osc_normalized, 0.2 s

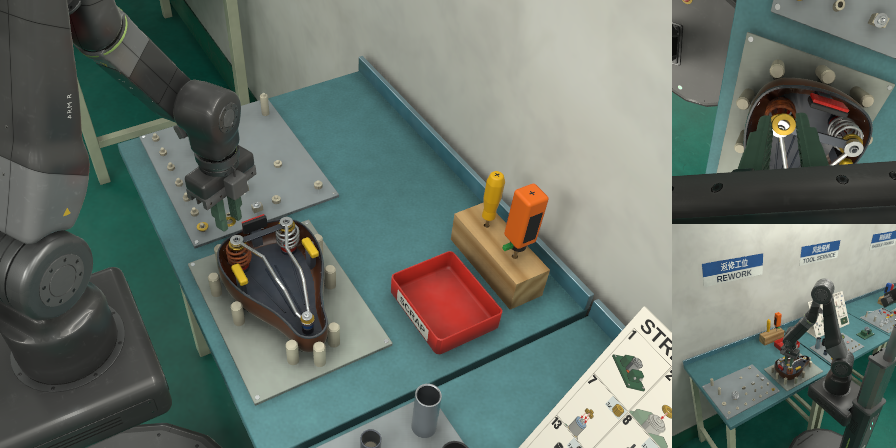R 362 117 139, 0 0 -100, 92 39 0, 22. Base. Camera 145 -737 1002, 31 63 -72, 89 -45 -1

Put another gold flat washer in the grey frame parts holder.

[-0.032, 0.267, 0.006, 0.000, 0.000, 0.000, 0.69, 0.000, 0.000, 0.000]
